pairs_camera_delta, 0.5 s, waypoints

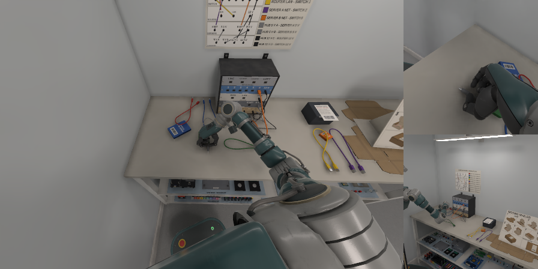R 30 62 713, 3 75 66, -99 10 -6, 6, tips 18 32 105, 18 62 106, 6 43 73, -10 40 65, -21 39 58. Base. Camera 633, 0 -58 -82

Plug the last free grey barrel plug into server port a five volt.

position x=+1 y=+11 z=+11 rotation rx=+0.1 ry=+0.1 rz=+0.3 grip=+4 thumb thumb_x=+0 thumb_y=-3 thumb_z=+1 index index_x=+0 index_y=+2 index_z=+1 middle middle_x=+0 middle_y=+0 middle_z=+1 ring ring_x=+0 ring_y=+0 ring_z=+2 little little_x=+0 little_y=+0 little_z=+1 | base forward=+0 left=+0 turn_left=+0.0
